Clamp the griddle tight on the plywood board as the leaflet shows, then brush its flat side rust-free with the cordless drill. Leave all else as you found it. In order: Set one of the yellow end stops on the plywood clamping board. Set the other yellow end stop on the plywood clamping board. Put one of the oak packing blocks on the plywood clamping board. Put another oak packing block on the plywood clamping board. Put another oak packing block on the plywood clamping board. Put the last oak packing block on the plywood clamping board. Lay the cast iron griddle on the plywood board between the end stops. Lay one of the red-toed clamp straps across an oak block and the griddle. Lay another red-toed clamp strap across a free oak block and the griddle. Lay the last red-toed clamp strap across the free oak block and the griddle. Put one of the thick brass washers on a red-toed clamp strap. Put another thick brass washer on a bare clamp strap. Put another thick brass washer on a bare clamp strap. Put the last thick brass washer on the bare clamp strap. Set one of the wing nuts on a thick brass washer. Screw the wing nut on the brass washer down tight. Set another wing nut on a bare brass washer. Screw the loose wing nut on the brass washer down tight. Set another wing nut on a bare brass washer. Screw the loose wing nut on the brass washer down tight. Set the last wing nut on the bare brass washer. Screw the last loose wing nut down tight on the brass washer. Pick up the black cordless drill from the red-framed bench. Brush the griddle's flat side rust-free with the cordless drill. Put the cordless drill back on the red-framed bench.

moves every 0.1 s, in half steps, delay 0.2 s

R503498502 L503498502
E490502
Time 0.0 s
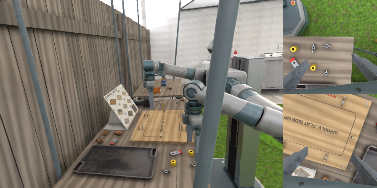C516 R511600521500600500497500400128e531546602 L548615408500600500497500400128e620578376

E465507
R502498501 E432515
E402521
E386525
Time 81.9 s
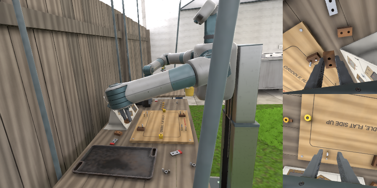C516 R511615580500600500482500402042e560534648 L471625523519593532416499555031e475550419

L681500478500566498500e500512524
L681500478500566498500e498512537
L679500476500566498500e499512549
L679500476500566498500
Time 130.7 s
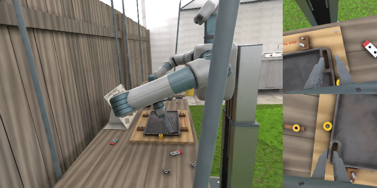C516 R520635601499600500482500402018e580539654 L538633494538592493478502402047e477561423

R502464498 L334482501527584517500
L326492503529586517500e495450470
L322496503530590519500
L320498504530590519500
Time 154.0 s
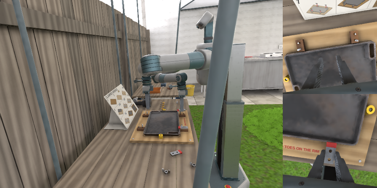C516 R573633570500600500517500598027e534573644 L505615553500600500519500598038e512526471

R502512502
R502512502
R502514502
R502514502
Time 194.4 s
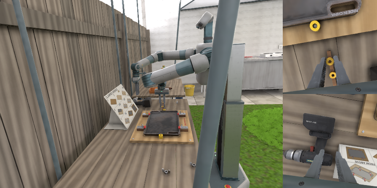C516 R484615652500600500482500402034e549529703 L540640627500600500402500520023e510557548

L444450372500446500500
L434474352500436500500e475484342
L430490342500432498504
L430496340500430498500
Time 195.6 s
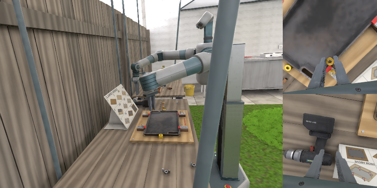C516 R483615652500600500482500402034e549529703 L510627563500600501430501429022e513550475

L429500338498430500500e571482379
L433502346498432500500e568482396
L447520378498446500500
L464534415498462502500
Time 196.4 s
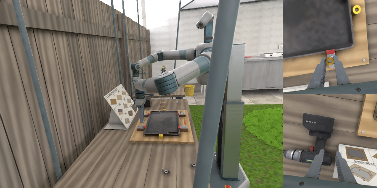C516 R483615652500600500482500402034e549529703 L492631524500600500481500402022e528547449

hold
L502498502
hold
L504502501
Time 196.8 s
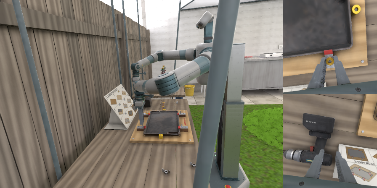C516 R483615652500600500482500402034e549529703 L492632523500600500483500402022e529548448

L506506501
L506510501
L504512501
L504512501
L502512502
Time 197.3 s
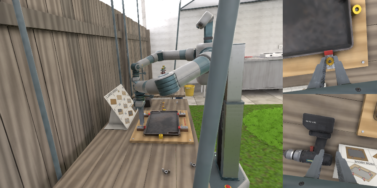C516 R483615652500600500482500402034e549529703 L492634523500600500483500402022e529548448

L502512502
L502514500
L502512500
L502512500
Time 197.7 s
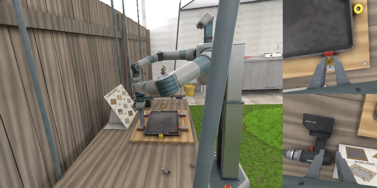C516 R483615652500600500482500402034e549529703 L492636523500600500482500402022e529549449

L502512500
L502512500
L502510500
hold
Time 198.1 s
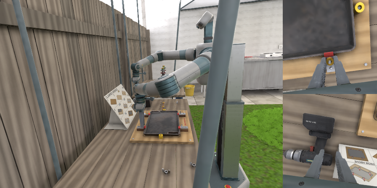C516 R483615652500600500482500402034e549529703 L492638523500600500482500402022e529551449

hold
hold
R532504510500522500526 L502498500500500500512
R567510520500546500500
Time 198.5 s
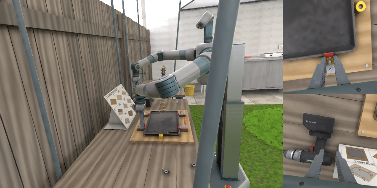C516 R483615652500600500482500402034e549529703 L492639523500600500482500402022e529551449

R608518533500574500500e559502566
R636524540500594500500e580500581 L503492504
R651526547498606500500 L503468504
R659530548498612498500 L502444502
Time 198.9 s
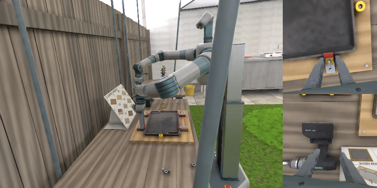C516 R491616654500600500463500407060e554529709 L492640523501600500482500402034e529551449

R661530547498614498500 L502426500
R663530547500614498500 L502426500
R661530547500612498500 L502444500
R655534544500608498500e617522562 L502468500
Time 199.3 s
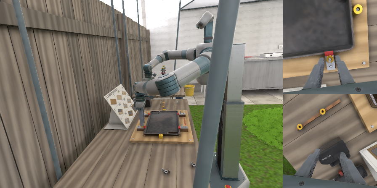C516 R515621661499600500418499443060e570530723 L493633523500600500483500402034e529548448

R631548537500594498500
R603562528500574498500
R566568518500548500500
R539566511500528500500
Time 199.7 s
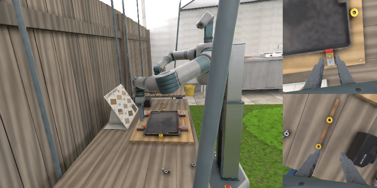C516 R539627669500600500400500498060e589534733 L493626523500600500482500402034e529546447

R519546505
hold
hold
R504502499
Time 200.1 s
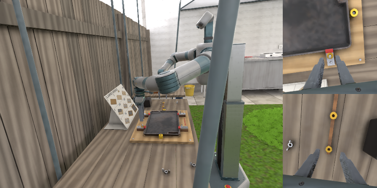C516 R547637671500600500402500520060e595540735 L492626523500600500482500402034e529546447

hold
hold
hold
hold
hold
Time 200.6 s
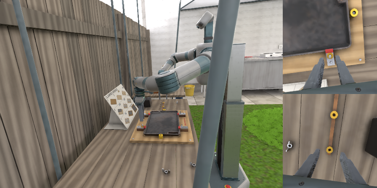C516 R548638671500600500402500520060e595540735 L492626523500600500482500402034e529546448

R500498502 L502498502
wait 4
R504512497500500500482
R504526497
R504538497
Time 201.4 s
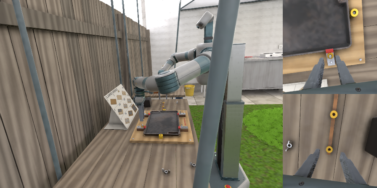C516 R548638671500600500402500520060e595540735 L493626524500600500482500402034e529546448

R502542498
R504544497
R504540497e484516491
R504528497
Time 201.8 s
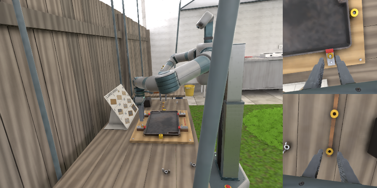C516 R548643671500600500402500520042e594543734 L493626524500600500482500402034e529546448

hold
hold
R502500500500500500475
hold
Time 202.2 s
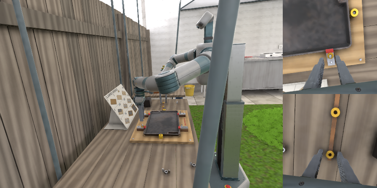C516 R548649671500600500402500520042e593545733 L492626524500600500482500402034e529546448

hold
hold
hold
R500498500500500500492
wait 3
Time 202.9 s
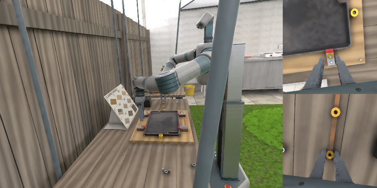C516 R548649671500600500402500520023e593545733 L493626524500600500482500402034e529546448

R502474498
R502446498
R501414494500502500500
R503398483500506500500
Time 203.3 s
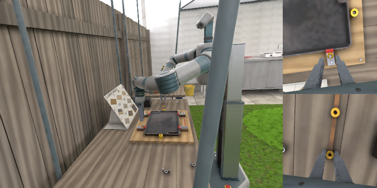C516 R548647671500600500402500520023e593545733 L492626524500600500482500402034e529546448

R499400451500520500500
R496414415500534500500e434476476
R494442379500550500500e391496449
R493468355500560498500e364514428
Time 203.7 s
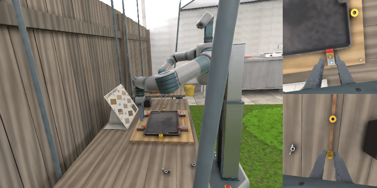C516 R548633667500600500403500526023e594539734 L493626524500600500482500402034e529546448

R493486341500566500500e353532409
R498496336500568500500e352542391
R506498334500570500500e360552380
R516500334498570500500e370552368
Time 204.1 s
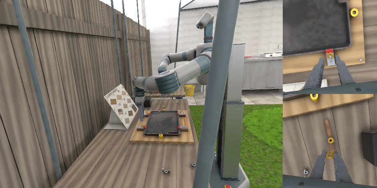C516 R546627645500600500416500555023e575540725 L492626524500600500482500402034e529546448

R526498334498572500500
R537498338498572502500
R550498340498572500500
R560498344498572500500
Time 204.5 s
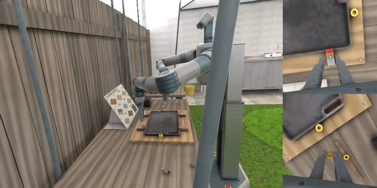C516 R548627619500600501443500582023e553548705 L492626523500600500482500402034e529546448

R569498349500572500500e434572329
R576500354500572500500e447570323
R579500357500570500500
R578504363498566500500e472552328
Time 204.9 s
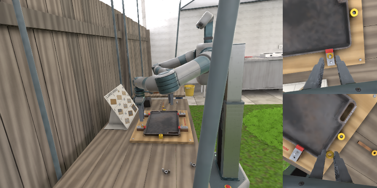C516 R557627594500600500479500598023e539559679 L492626523500600500482500402034e529546448

R562518395498550500500e483528365
R544534429498534500500e494520412
R524532463498520500500
hold
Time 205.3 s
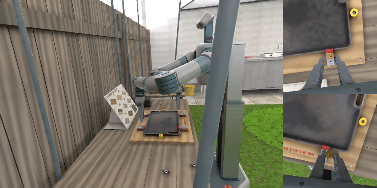C516 R568630572500600501513499599023e533569648 L492626523500600500482500402034e529546448

hold
hold
hold
hold
